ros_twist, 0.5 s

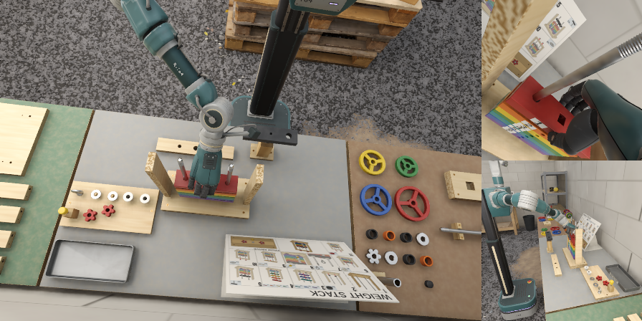R 591 -240 196, 5 -16 -99, 100 5 4, 42, tips 16 18 124, 20 76 125, 4 76 125, -12 76 122, -28 72 109. Base. Camera 791 -202 933, -35 7 -93, -8 99 10

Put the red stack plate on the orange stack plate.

twist: {linear: {x: -0.001, y: 0.000, z: -0.015}, angular: {x: -0.01, y: 0.00, z: 0.00}}
gripper: {position: 0.027}
thumb: {thumb_x: 0.000, thumb_y: 0.000, thumb_z: 0.000}
index: {index_x: 0.000, index_y: 0.000, index_z: 0.000}
middle: {middle_x: 0.000, middle_y: 0.000, middle_z: 0.000}
ring: {ring_x: 0.000, ring_y: 0.000, ring_z: 0.000}
little: {little_x: 0.000, little_y: 0.000, little_z: 0.000}
cmd_vel: {linear: {x: 0.000, y: 0.000}, angular: {z: 0.000}}
